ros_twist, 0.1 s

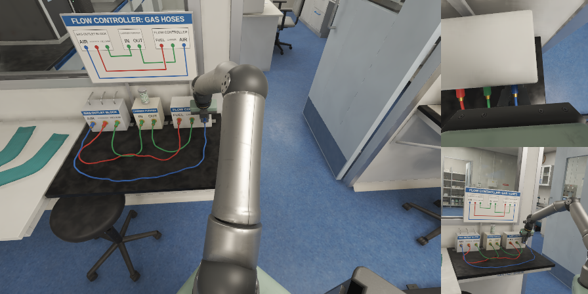R 538 -467 63, 22 -23 -95, -73 -69 0, 13. Base. Camera -16 87 675, 45 -54 -71, -77 -64 0

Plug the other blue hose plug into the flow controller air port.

twist: {linear: {x: 0.000, y: 0.002, z: 0.005}, angular: {x: -0.07, y: 0.04, z: 0.00}}
gripper: {position: 0.028}
cmd_vel: {linear: {x: 0.000, y: 0.000}, angular: {z: 0.00}}
